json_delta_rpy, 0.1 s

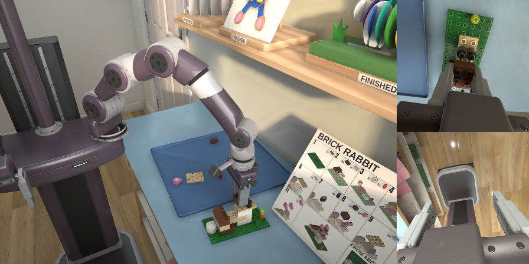R 336 -97 260, 0 0 -100, 0 -100 0, 94. L 428 477 111, -1 -1 -100, 99 -13 0, 30. Base. Camera 974 114 742, -78 34 -52, 43 90 -5

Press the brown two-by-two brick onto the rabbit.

{"left": {"position": {"x": 0.3, "y": 0.5, "z": -4.8}, "grip": 0.00}}
